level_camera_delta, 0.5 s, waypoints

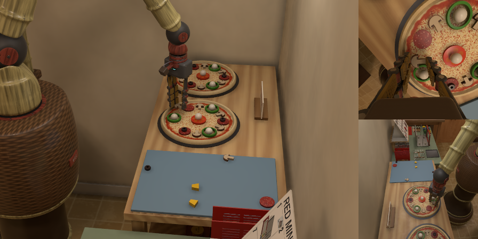R -5 982 1577, 1 100 0, 80 0 -60, 33. Base. Camera 1042, 0 56 83, 100 0 0

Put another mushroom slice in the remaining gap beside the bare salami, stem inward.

R500523501500502500499
